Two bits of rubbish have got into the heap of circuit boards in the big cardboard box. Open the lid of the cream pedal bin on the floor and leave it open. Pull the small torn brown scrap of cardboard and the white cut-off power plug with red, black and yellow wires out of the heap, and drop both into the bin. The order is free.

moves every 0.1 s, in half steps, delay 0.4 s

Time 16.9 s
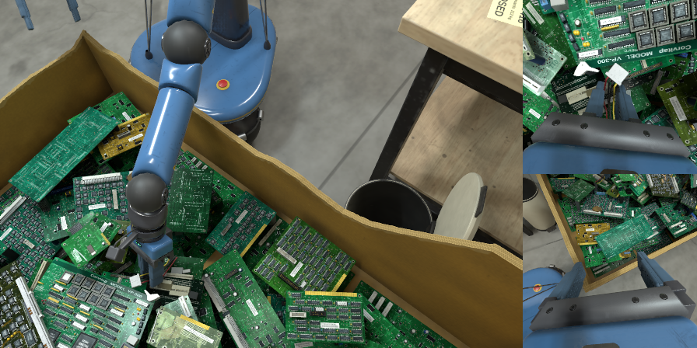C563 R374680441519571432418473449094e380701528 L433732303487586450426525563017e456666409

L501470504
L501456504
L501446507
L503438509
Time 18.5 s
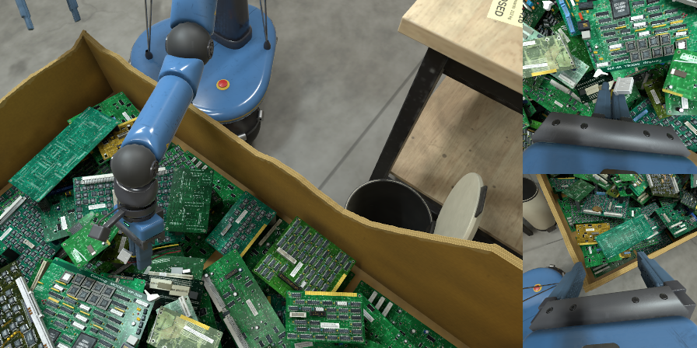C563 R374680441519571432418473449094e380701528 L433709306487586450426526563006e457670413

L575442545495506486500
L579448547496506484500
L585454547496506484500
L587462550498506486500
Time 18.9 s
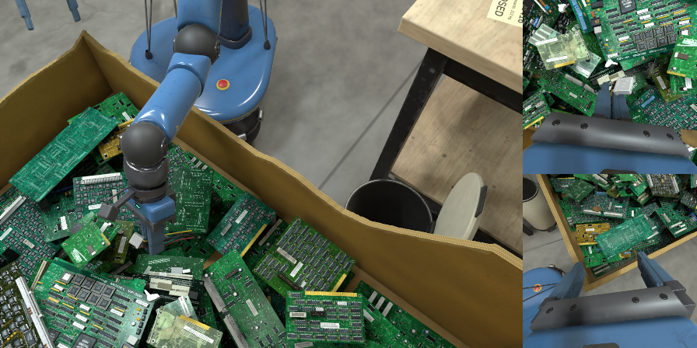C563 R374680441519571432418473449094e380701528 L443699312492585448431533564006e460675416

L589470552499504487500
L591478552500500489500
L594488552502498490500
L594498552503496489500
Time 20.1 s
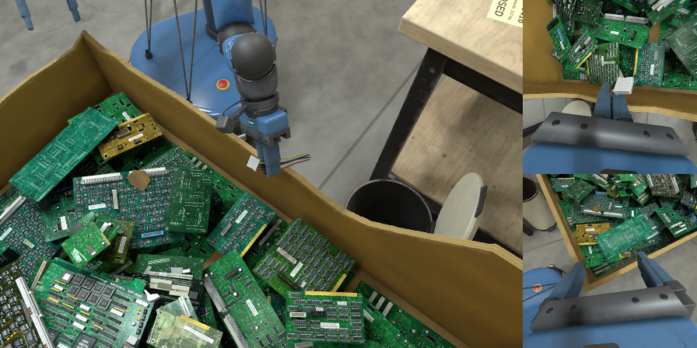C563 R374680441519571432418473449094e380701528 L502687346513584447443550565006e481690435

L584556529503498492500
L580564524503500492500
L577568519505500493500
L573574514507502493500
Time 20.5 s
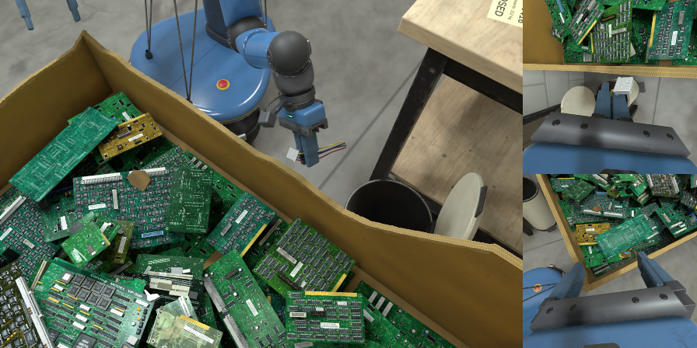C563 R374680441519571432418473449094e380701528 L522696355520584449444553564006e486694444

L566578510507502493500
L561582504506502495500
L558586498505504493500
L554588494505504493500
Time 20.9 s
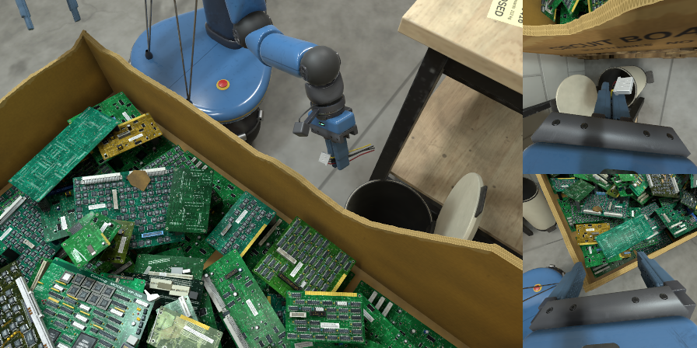C563 R374680441519571432418473449094e380701528 L540711360525584452446553566006e489696450

L550590492506502495500
L550588492506502495500
L550588489507502493500
L550588489506502492500
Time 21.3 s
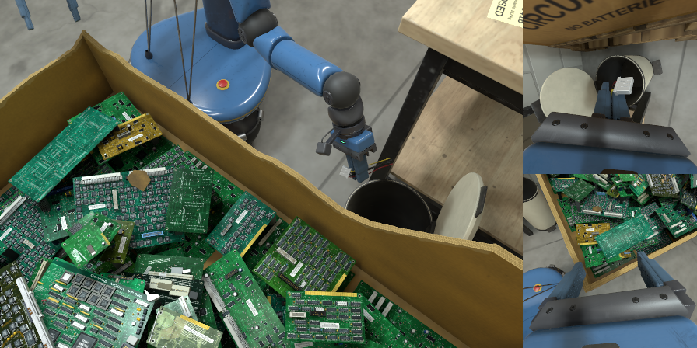C563 R374680441519571432418473449094e380701528 L553730360527585455451552570006e492696451

L546582490505502493500
L540576490504504496500
L533560491503502497500
L524544494503502497524
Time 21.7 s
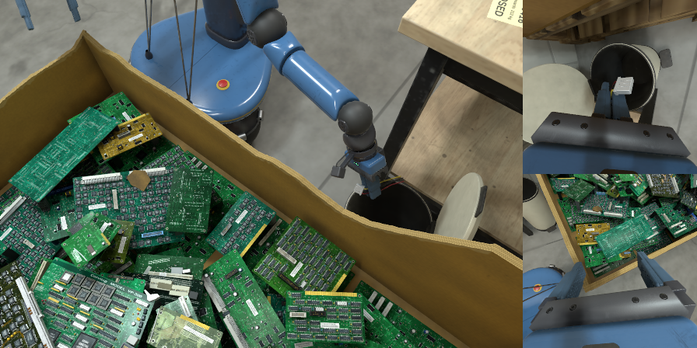C563 R374680441519571432418473449094e380701528 L565750358530586460454550573006e498692447

L513522496
hold
L500500500
hold
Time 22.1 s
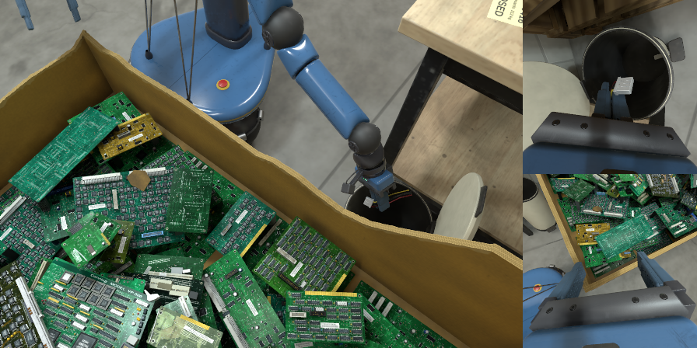C563 R374680441519571432418473449094e380701528 L573766357532586461457550575006e507684438

hold
hold
hold
hold
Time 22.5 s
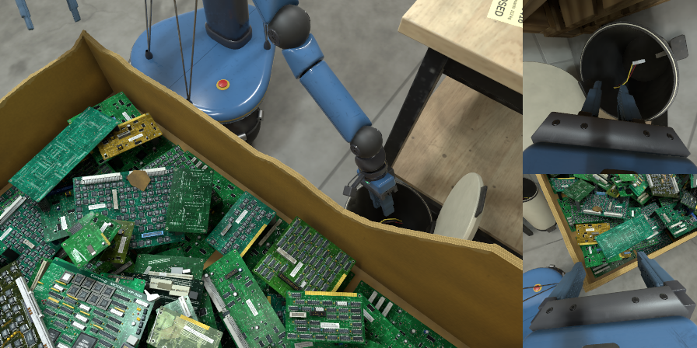C563 R374680441519571432418473449094e380701528 L574768357532587462458549576030e511680434

hold
hold
hold
hold
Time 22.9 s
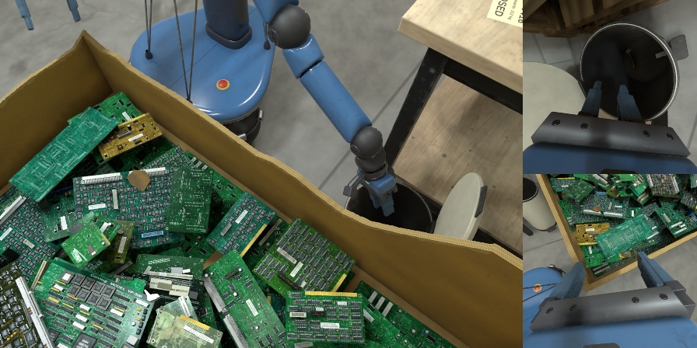C563 R374680441519571432418473449094e380701528 L574768357532587462458549576030e511679434

R500494500 L500494500e499496499
R500480500e500482500 L500480500e499482499
R501464501e500466500 L500464500e499468501
R501454501e499458496 L499452501e496466504
R500450500e497456494 L499450501e493466507
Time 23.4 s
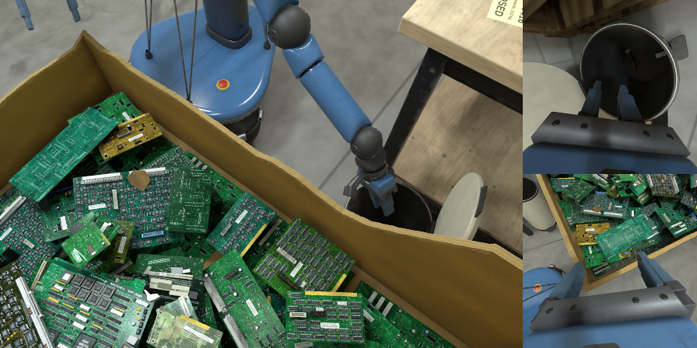C563 R374680441519571432418473449094e380701528 L574768357532587462458549576030e511679434

R500454500e499458496 L500454500e497462503
R500464500e501462504 L500466500e502456496
R500480500e504472513 L500480500e507458490
hold
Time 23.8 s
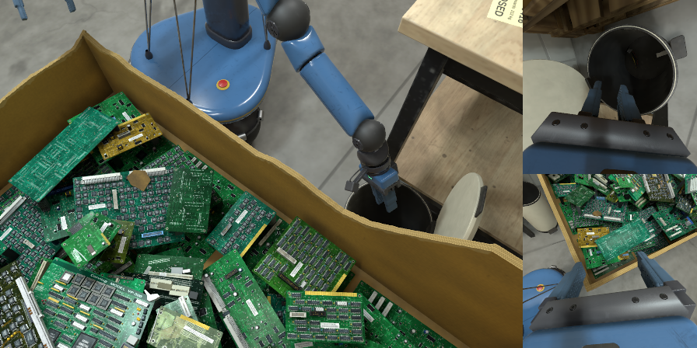C563 R374671441519571432418473449094e379694527 L574759357533586462458550576030e510674435

hold
hold
hold
L497496500500500500503
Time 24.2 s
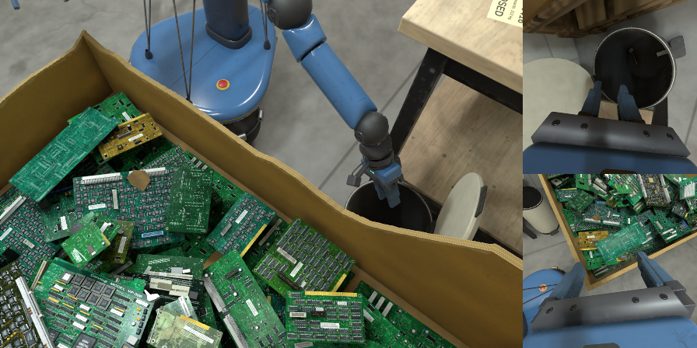C563 R374665441519571432419473449094e379686528 L574753357532587462458549576030e510665434

L486480499500504497500
L472460499500510497506
R499500501 L459442500502514496500
L448426499502518496505
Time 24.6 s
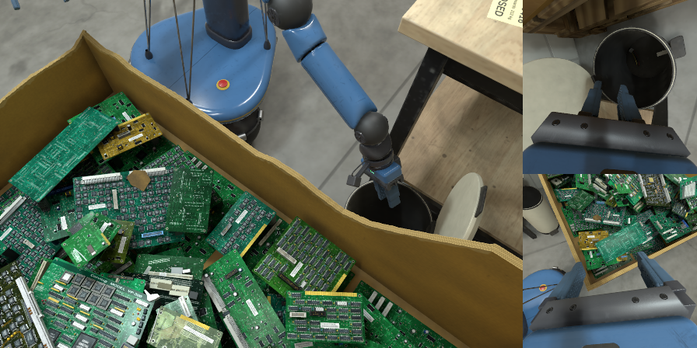C563 R374665441519571432418473449094e380686528 L574753357532587462458549576030e511665434

L441418501502520496500
L438416500503520494503
L436416499503522494500
L435416498500522494504
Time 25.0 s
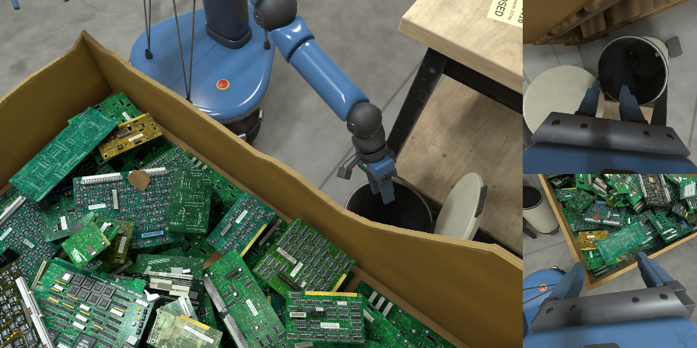C563 R374665441519571432418473449094e380686528 L567743356532586460465550580039e503673441

L429418497500522494500
L427422497503522494503
L422428498503522494500
L419432498502524496503
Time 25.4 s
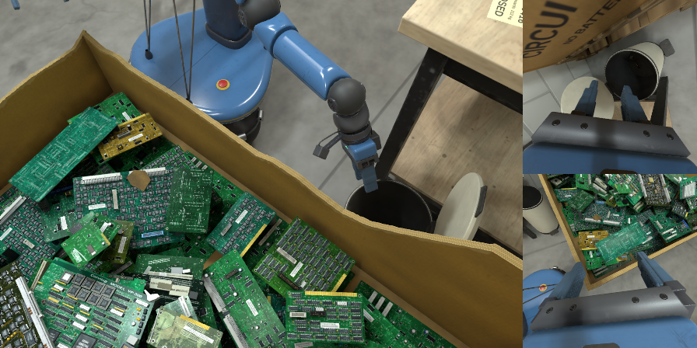C563 R374665441519571432418473449094e380686528 L553724356528585456481550585046e494679448

L418440497502528496500
L418446497503532494503
L418454497503534494500
L418460497502536496503
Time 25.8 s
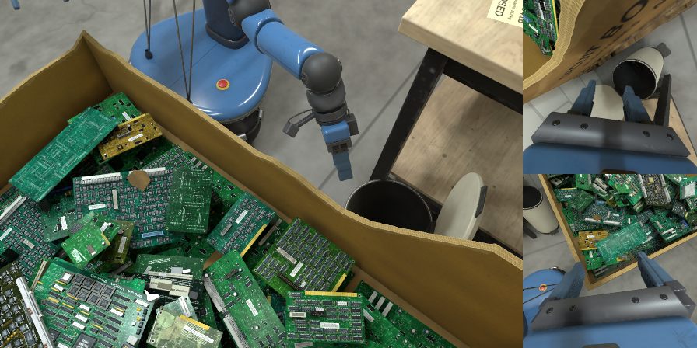C563 R374665441519571432418473449094e380686528 L536707356525585453498549587052e488682451

L415466500502536496500
L412470499502536496503
L409474499502536496500
L408476498502536496503
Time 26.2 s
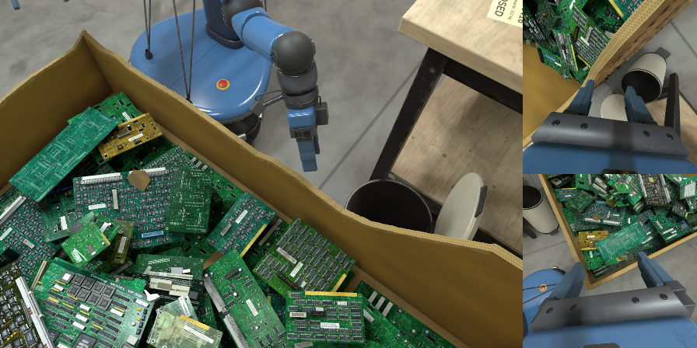C563 R374665441519571432418473449094e380686528 L518696356516585449521547586058e483683452

L407480499503536494500
L408482501503536494500
L412490502502536496500
L414496504502536496504
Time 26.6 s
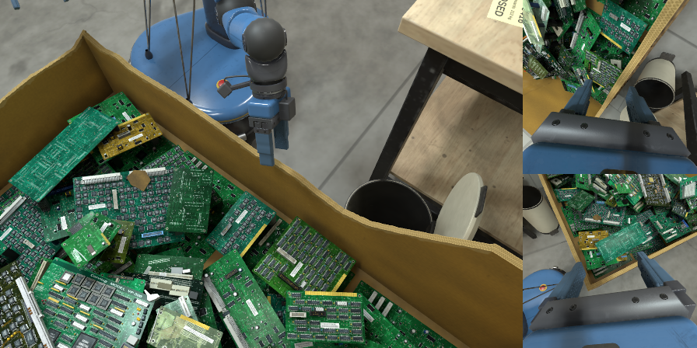C563 R374665441519571432418473449094e380686528 L498689356505585447545545577064e480683452

L413506507504536496500
L413512507504536496500
L410522509504536496500
L406532513507536496500
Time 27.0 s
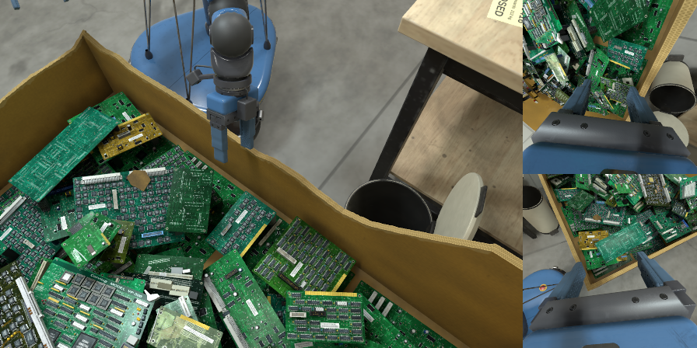C563 R374665441519571432418473449094e380686528 L478686356495586448567542562068e475683450

L405544515509534495500
L407552515507534493500
L413556518507534493500
L416560518509534495500
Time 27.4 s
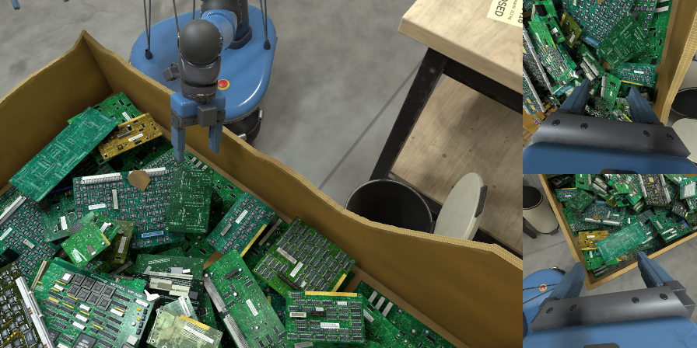C563 R374665441519571432418473449094e380686528 L458690358484588455583537542069e471683450

L419560518509532495500
L423556517509532495500
L433548516507528496500
L449538512504520496500
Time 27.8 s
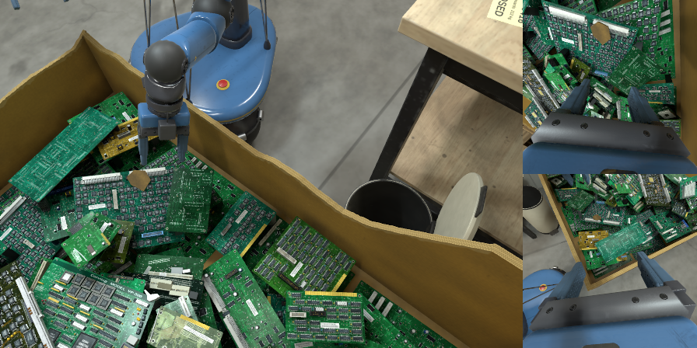C563 R374665441519571432418473449094e380686528 L438702361479591466593530521069e466684452

L469522507503512497500
L489508502
L497500500
hold
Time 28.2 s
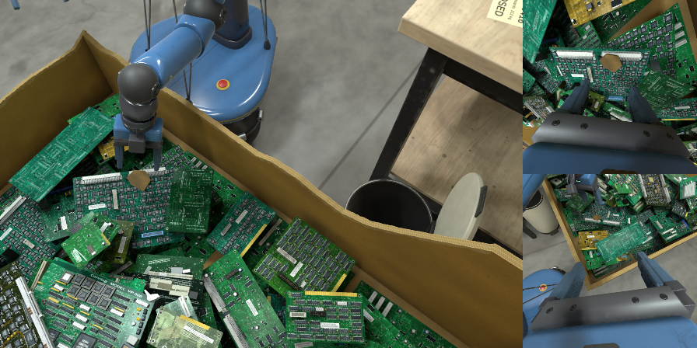C563 R374665441519571432418473449094e380686528 L422714365476594476597525501068e461683451

hold
hold
L500528497503502500500
L499558496508502500500
L495568494508502500500
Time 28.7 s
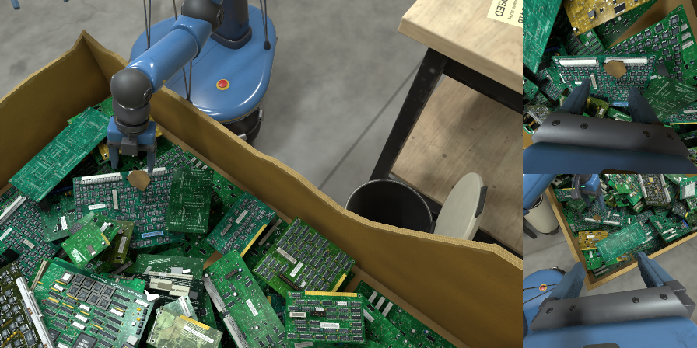C563 R374665441519571432418473449094e380686528 L419716365476595478597524498068e460682450

L493564493
L493548495
L493530495500500500500
L494516497
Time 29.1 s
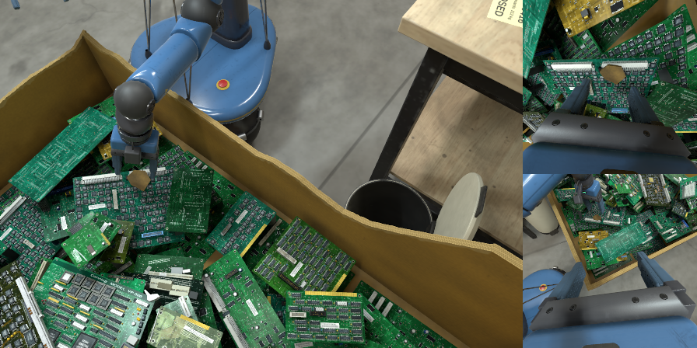C563 R374665441519571432418473449094e380686528 L418725364476595482597524498068e460682449

hold
hold
L501498501500500500496
hold
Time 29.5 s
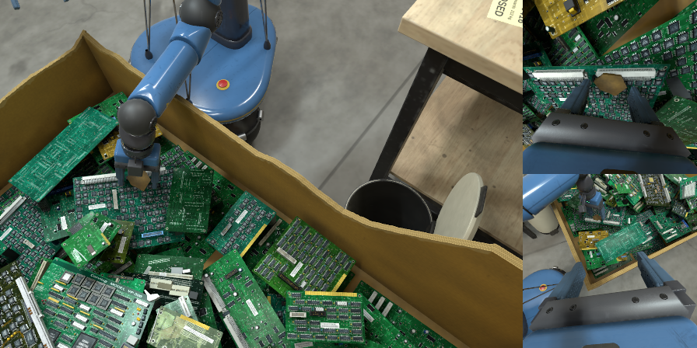C563 R374665441519571432418473449094e380686528 L417735363476596483597524498068e459681448

hold
L501498499500500500496
hold
L500500500500500500496
hold
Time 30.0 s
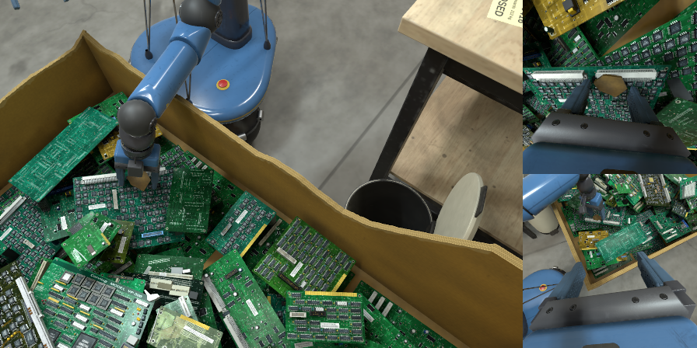C563 R374665441519571432418473449094e380686528 L417735363476596483597524498065e459681448

L500500500500500500496
hold
hold
L500498500
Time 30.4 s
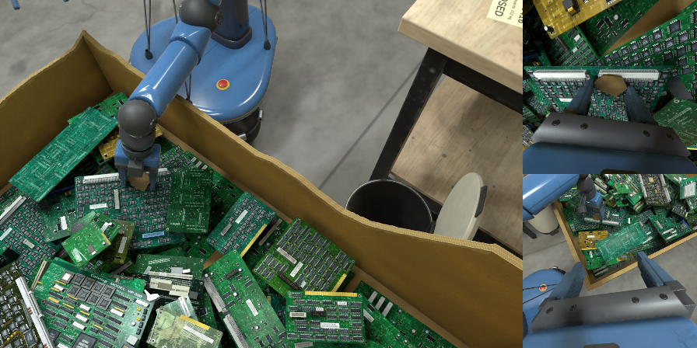C563 R374665441519571432418473449094e380686528 L417735363476596483597524498057e459681448

L501486501
L501470501
L503456503
L503446503
L504436502
L503432500
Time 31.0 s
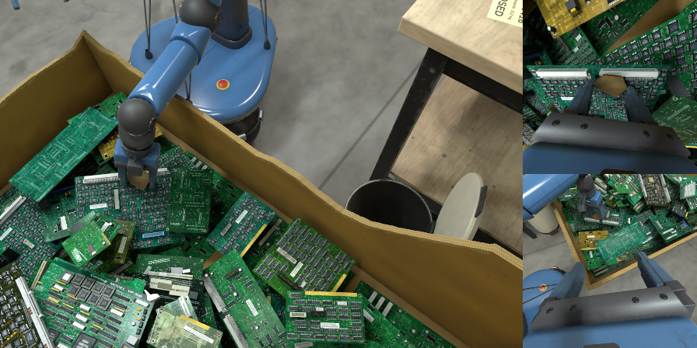C563 R374665441519571432418473449094e380686528 L417732363476595483597524498057e459681448

L501440501
L503456503
L501476501
L500492500
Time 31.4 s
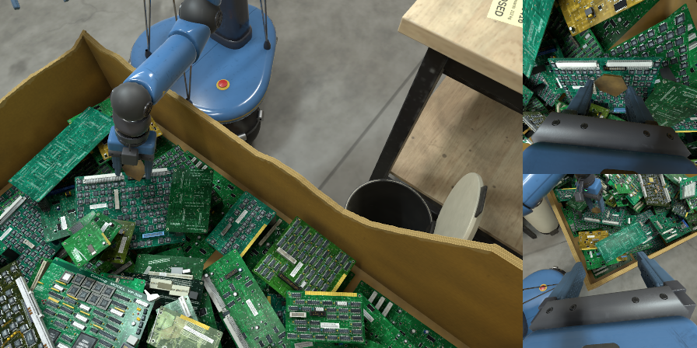C563 R374665441519571432418473449094e380686528 L418720364475595483597525498057e459681447

hold
hold
L528480498496488501500
L560460497494478503500
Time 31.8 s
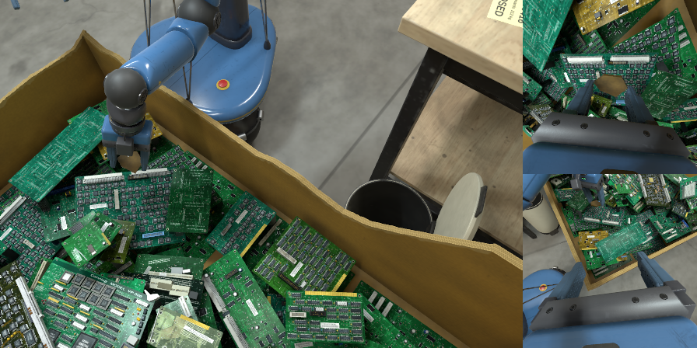C563 R374665441519571432418473449094e380686528 L418712364476596483597524498057e458680445

L578448496493472504500
L586444496491466503500
L591444495491464503500
L594448495490466504500
L596454495490466504500
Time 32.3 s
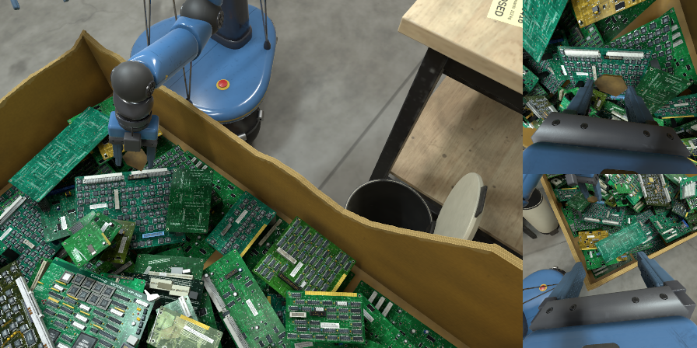C563 R374665441519571432418473449094e380686528 L424707364476595479597526505057e461681447

L598460497490464504500
L600468500491464503500
L600476500491464503500
L596486501493464504500
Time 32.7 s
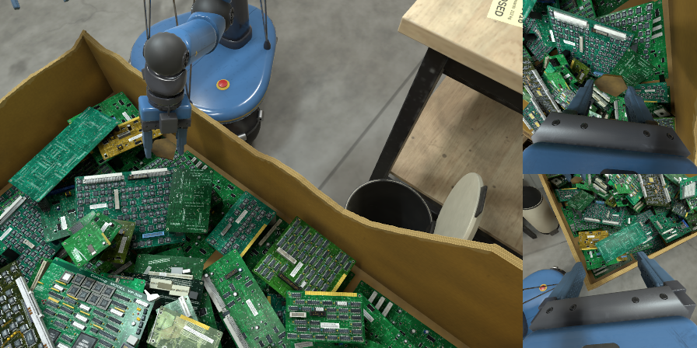C563 R374665441519571432418473449094e380686528 L445695363480592466591530528057e467683450

L589496502496464504500
L585502503496464504500
L585508503496464504500
L586514505498464504500
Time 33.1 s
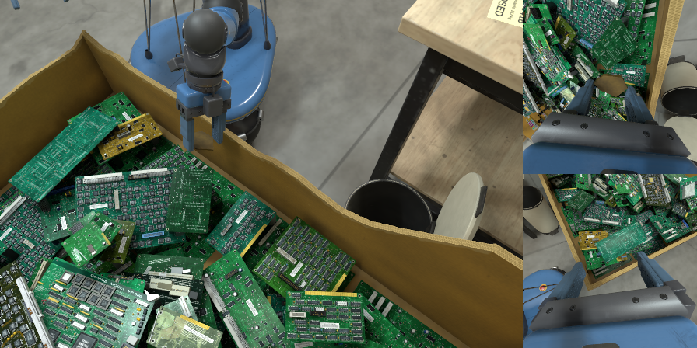C563 R374665441519571432418473449094e380686528 L467688363488589455579535550057e472684452

L589522505498462504500
L590530506498462504500
L590534509496464504500
L590536509496464504500
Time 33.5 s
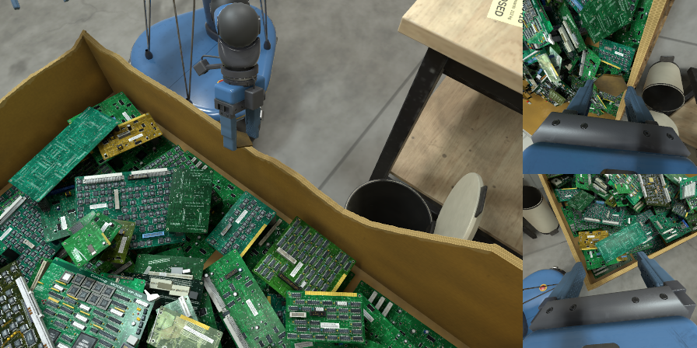C563 R374665441519571432418473449094e380686528 L486688363498587450561540568057e476685455

L589540508497464503500
L586544508498464504500
L582548506498464504500
L579552503496464504500
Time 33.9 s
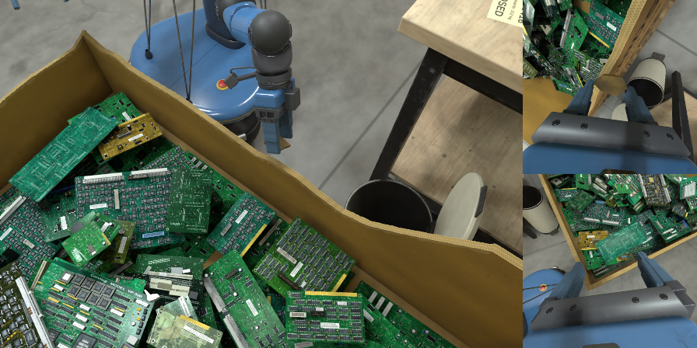C563 R374665441519571432418473449094e380686528 L507694365509586450538544582057e479685459

L576556503496466504500
L578562502494472503500
L578570499493478501500
L574576497493480501500
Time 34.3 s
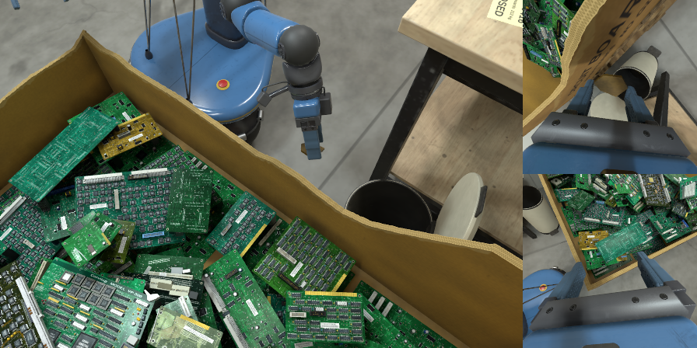C563 R374665441519571432418473449094e380686528 L526704366519586453513546588057e482686460

L568578497494480503500
L565582497493480504500
L563584494491480503500
L561586492493482501500
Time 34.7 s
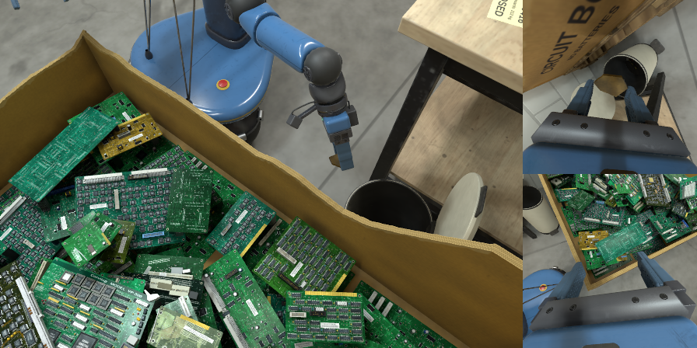C563 R374665441519571432418473449094e380686528 L543719367527585454492550586057e485685460

L558586492493482501500
L554578494494482503500
L548572493494484503500
L541558495494486503500
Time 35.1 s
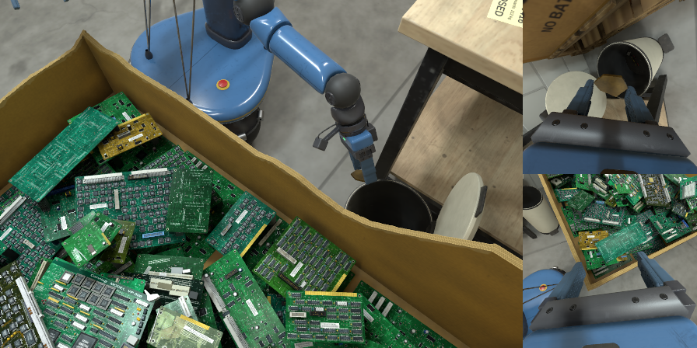C563 R374665441519571432418473449094e380686528 L558737366532583454477554581057e491683456

L531544496496490501524
L517524498
L506508500500498500500
hold
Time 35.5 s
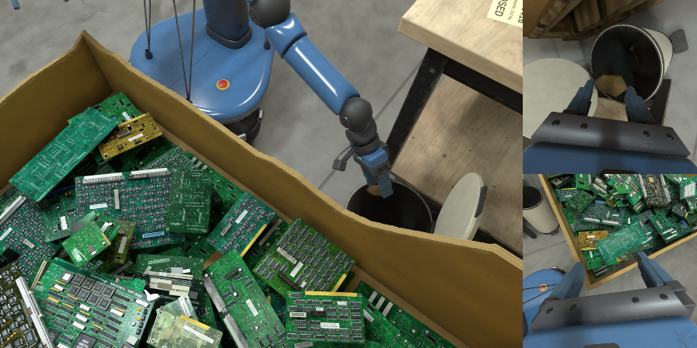C563 R374665441519571432418473449094e380686528 L571755365537582455465557575057e501677447

hold
hold
hold
hold
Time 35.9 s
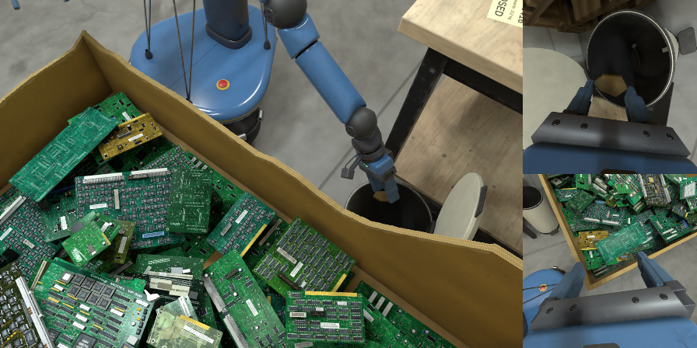C563 R374665441519571432418473449094e380686528 L575762365538581455461558572057e508670440

hold
hold
hold
hold
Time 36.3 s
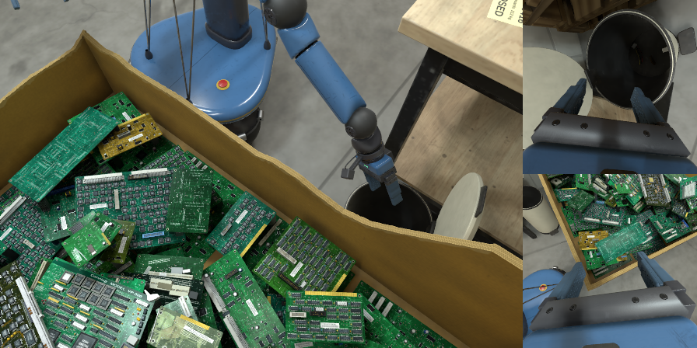C563 R374665441519571432418473449094e380686528 L575762364538581456461558572081e508670440

hold
hold
hold
hold
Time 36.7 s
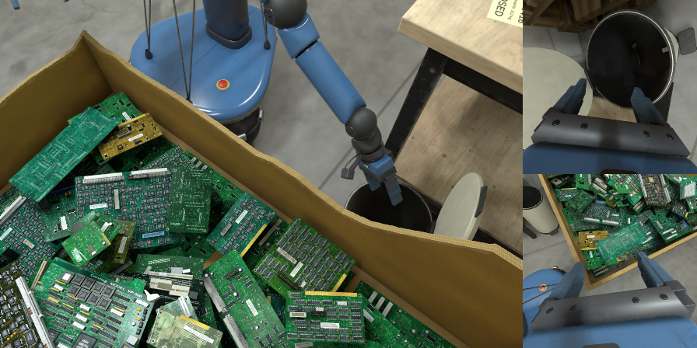C563 R374665441519571432418473449094e380686528 L575762364538581456461558572081e508670440

L494478505
L490456512
L482440519
L481430520
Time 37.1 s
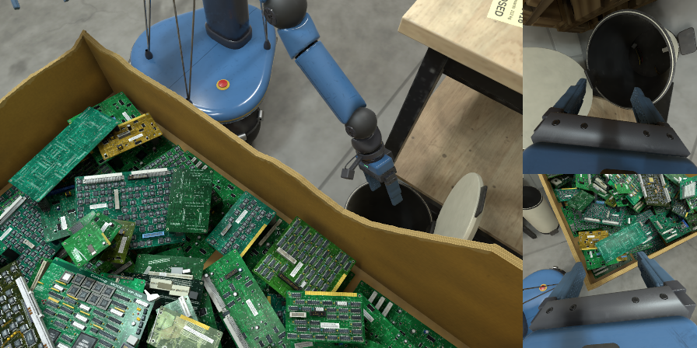C563 R374665441519571432418473449094e380686528 L575762364538581456461558572081e508670440

L479430522
L484436521
L487448515
L490462512
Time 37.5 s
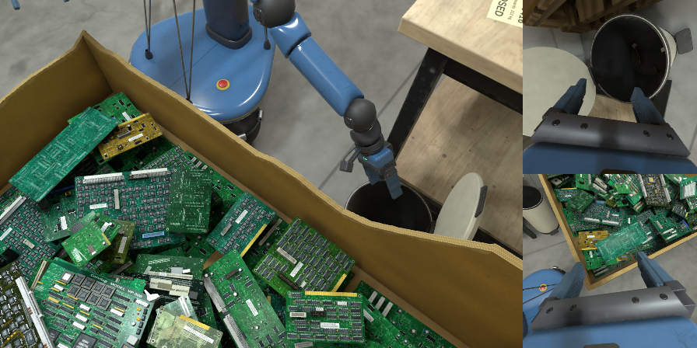C563 R374665441519571432418473449094e380686528 L573753367538581456461558572081e501677449

L493480507
hold
hold
hold
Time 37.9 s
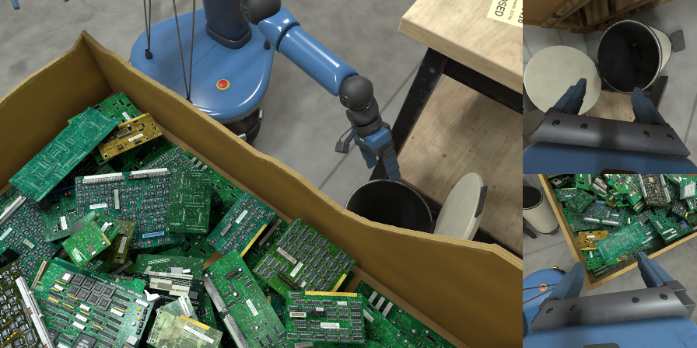C563 R374665441519571432418473449094e380686528 L569739371539581455461558572081e494682456

hold
hold
hold
hold
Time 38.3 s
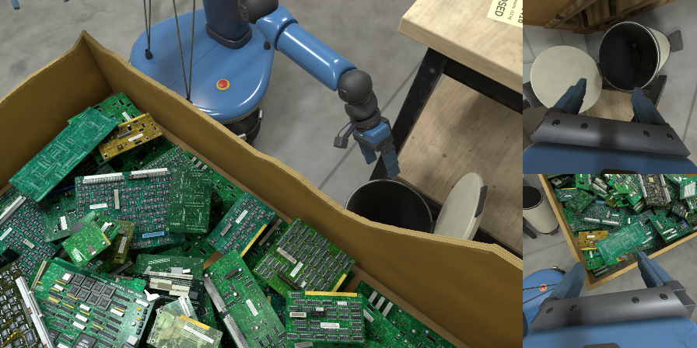C563 R374665441519571432418473449094e380686528 L569737372538581456461558572081e493683458

hold
hold
hold
hold
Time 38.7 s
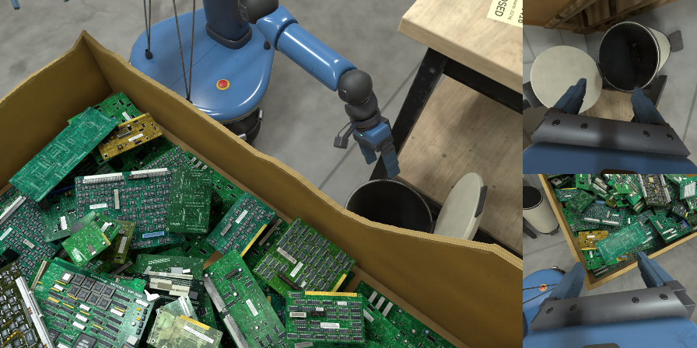C563 R374665441519571432418473449094e380686528 L569737372538581456461558572081e493683458

hold
hold
hold
hold
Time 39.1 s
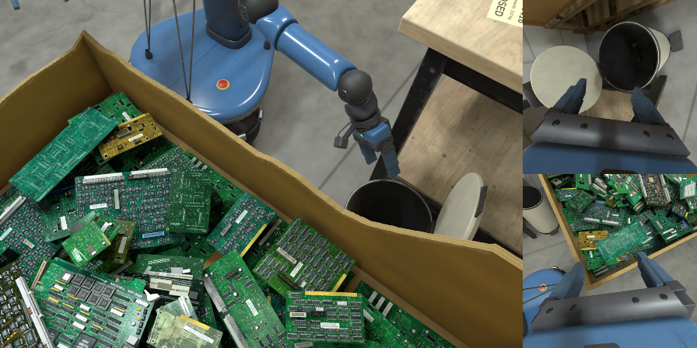C563 R374665441519571432418473449094e380686528 L569737372538581456461558572081e493683458

done
